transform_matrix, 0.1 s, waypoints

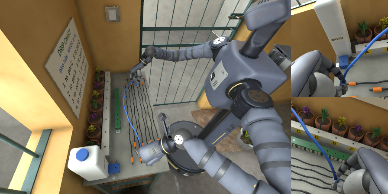R 568 -64 143, -13 33 -94, 98 20 -7, 1, tips 15 36 125, 16 59 126, 7 45 63, -10 43 56, -22 42 50. L 453 379 144, 23 -24 -94, -79 -61 -4, 2, tips 15 -35 124, 17 -58 126, 7 -45 63, -10 -43 56, -22 -42 51. Base. Camera 445 585 751, 5 -66 -75, -99 -14 6
right matrix: -0.166 0.977 -0.133 0.568 0.923 0.202 0.327 -0.064 0.346 -0.069 -0.936 0.143; gripper: 0.001; thumb: 0.015 0.036 0.125; index: 0.016 0.059 0.126; middle: 0.007 0.045 0.063; ring: -0.010 0.043 0.056; little: -0.022 0.042 0.050
left matrix: 0.565 -0.792 0.231 0.453 -0.755 -0.609 -0.242 0.379 0.333 -0.038 -0.942 0.144; gripper: 0.002; thumb: 0.015 -0.035 0.124; index: 0.017 -0.058 0.126; middle: 0.007 -0.045 0.063; ring: -0.010 -0.043 0.056; little: -0.022 -0.042 0.051
base: 0.000 0.000 0.000

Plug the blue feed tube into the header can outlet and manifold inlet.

right matrix: -0.139 0.966 -0.219 0.548 0.834 0.234 0.500 0.005 0.535 -0.113 -0.838 0.170; gripper: 0.000; thumb: 0.017 0.052 0.119; index: 0.018 0.043 0.120; middle: 0.006 0.045 0.063; ring: -0.010 0.043 0.055; little: -0.021 0.041 0.051
left matrix: 0.594 -0.742 0.311 0.473 -0.628 -0.669 -0.396 0.381 0.502 0.040 -0.864 0.170; gripper: 0.000; thumb: 0.017 -0.048 0.120; index: 0.019 -0.044 0.121; ring: -0.011 -0.043 0.056; little: -0.021 -0.042 0.051
base: 0.000 0.000 -0.001
